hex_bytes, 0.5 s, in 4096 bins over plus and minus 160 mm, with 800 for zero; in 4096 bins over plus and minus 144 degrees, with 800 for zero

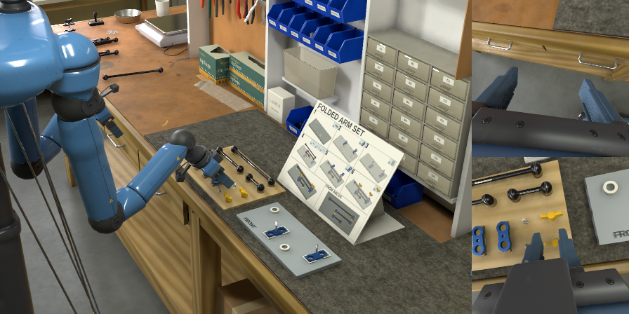R -32 1109 1849, 56 77 31, 48 0 -88, 26. L -443 1091 2212, 27 81 52, 52 33 -78, 94. Base. Camera 1192, 0 48 87, 100 0 0

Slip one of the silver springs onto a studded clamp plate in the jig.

6F95818D67FA7F87FFB81800800800800800800000800800800
